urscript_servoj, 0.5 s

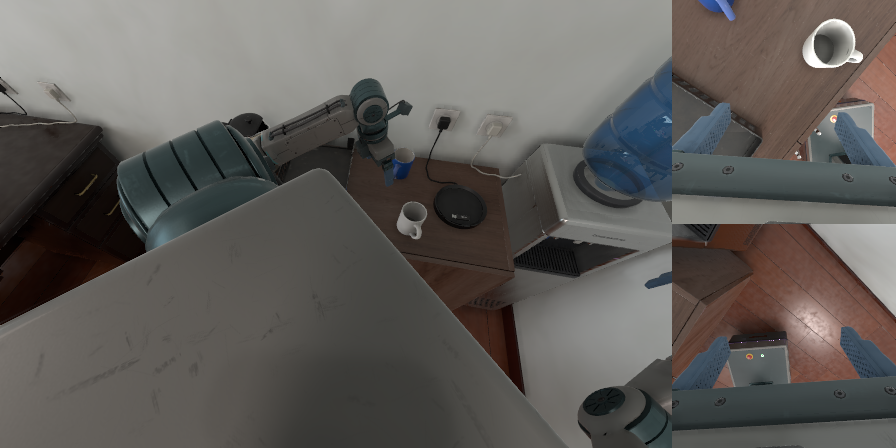R joints 48 0 68 0 -116 0, 724 -238 265, 0 0 -100, 0 -100 0, 110. L joints 3 48 122 54 -99 14, 462 397 249, 22 -11 -97, -20 -98 6, 104. Torso joints 916. Camera 90 58 790, 28 41 -87, 83 -56 0
servoj([0.8390, 0.0005, 1.1799, -0.0011, -2.0159, -0.0012]) # right
rq_move(0) # right
servoj([0.0486, 0.8385, 2.1222, 0.9436, -1.7239, 0.2410]) # left
rq_move(14) # left
set_torso([0.916])

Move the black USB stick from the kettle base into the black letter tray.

servoj([0.8372, -0.0001, 1.1849, -0.0016, -2.0187, -0.0009]) # right
servoj([0.3182, 0.3216, 1.8262, 0.4503, -1.9523, -0.2773]) # left
rq_move(186) # left
